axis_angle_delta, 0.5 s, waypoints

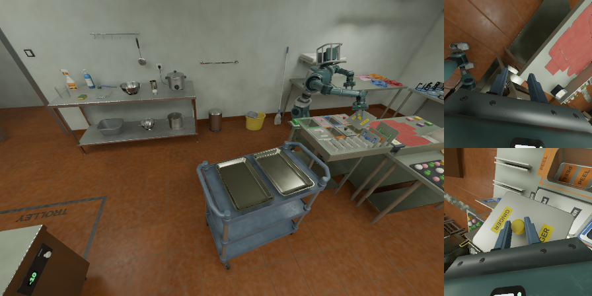R 554 -385 1097, 40 -29 -87, -89 13 -45, 27. L 367 296 1074, 36 -7 -93, 91 -18 37, 42. Base. Camera 424 -2271 1882, -46 61 -64, 78 62 3

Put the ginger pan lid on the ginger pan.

right position: 0.6 18.5 -7.0; rotation: -0.76 0.65 0.00 35.3; gripper: 0.1
left position: 0.0 0.0 0.0; rotation: -0.93 -0.23 -0.27 0.1
base: 0.0 0.0 0.0
